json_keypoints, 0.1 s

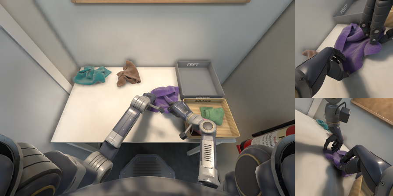R 415 -139 868, 41 29 -87, 72 49 50, 5, tips 17 36 125, 21 55 127, 4 57 126, -13 49 122, -27 49 110. L 473 -25 823, 3 -1 -100, -92 38 -3, 37, tips 15 -21 124, 21 -73 126, 4 -73 125, -13 -73 122, -28 -76 109. Base. Head 0 58. Camera 101 -1 1509, 53 0 -85, 0 -100 0
{"right": {"points": [366.7, -173.3, 971.7, 406.5, -145.1, 861.4, 424.3, -132.9, 873.7], "thumb": [17.0, 36.3, 124.9], "index": [21.1, 55.3, 126.9], "middle": [4.4, 57.0, 125.7], "ring": [-12.9, 48.9, 122.5], "little": [-27.1, 49.4, 109.7]}, "left": {"points": [469.1, -23.5, 943.1, 446.3, -14.1, 822.3, 499.1, -35.9, 824.1], "thumb": [15.0, -21.0, 124.4], "index": [21.1, -73.2, 125.5], "middle": [3.8, -73.4, 125.0], "ring": [-12.8, -73.1, 121.7], "little": [-28.0, -76.1, 109.3]}, "base": [0.0, 0.0, 0.000], "head": [-0.001, 1.012]}

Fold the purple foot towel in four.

{"right": {"points": [366.6, -173.1, 971.8, 408.3, -143.7, 862.7, 422.6, -133.9, 872.6], "thumb": [16.9, 56.2, 117.6], "index": [19.9, 40.0, 121.2], "middle": [4.7, 51.5, 123.2], "ring": [-12.6, 47.9, 122.0], "little": [-27.2, 50.1, 109.6]}, "left": {"points": [468.9, -22.7, 934.6, 446.0, -13.3, 813.7, 499.2, -35.2, 815.6], "thumb": [15.1, -20.7, 124.4], "index": [21.1, -73.1, 125.6], "middle": [3.8, -73.3, 125.0], "ring": [-12.8, -73.0, 121.7], "little": [-27.9, -76.8, 109.3]}, "base": [-0.1, -0.1, 0.000]}
